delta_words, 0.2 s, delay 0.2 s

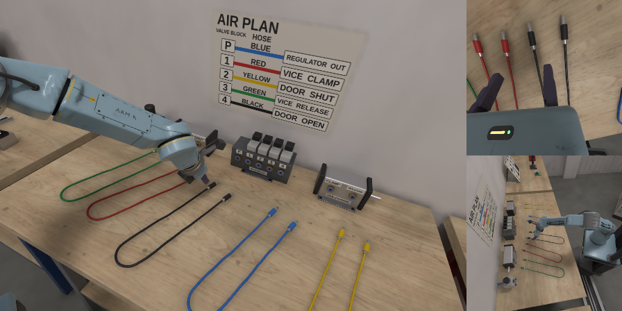R -45 479 506, 32 88 34, 75 -1 -66, 72. Base. Camera 571, 5 60 79, 100 -8 0

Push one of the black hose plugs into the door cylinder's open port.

R right 8 down 24 away 20 tipaway 1 cw 1 tipright 1 close 39 B500500500
